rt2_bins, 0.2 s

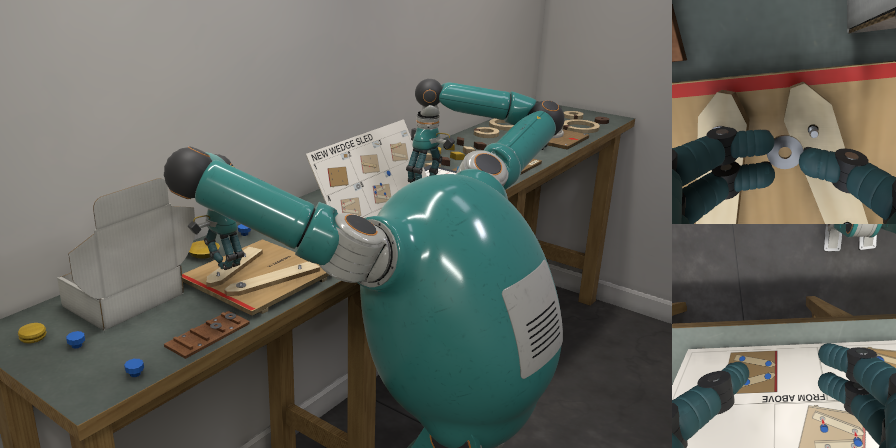R 318 -398 168, 0 0 -100, 0 100 0, 49, tips 0 -34 146, 12 32 147, -12 32 147. L 503 161 69, -1 1 -100, 99 -17 -2, 15, tips 0 18 130, 12 -14 131, -12 -13 131. Base. Camera -727 1209 865, 59 -70 -40, -76 -64 0

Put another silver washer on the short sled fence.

0 128 128 128 128 128 128 156 128 128 128 128 128 128 128 128 128 140 110 122 128 128 124 255 128 128 128 128 128 128 128 128 128 128 128 128
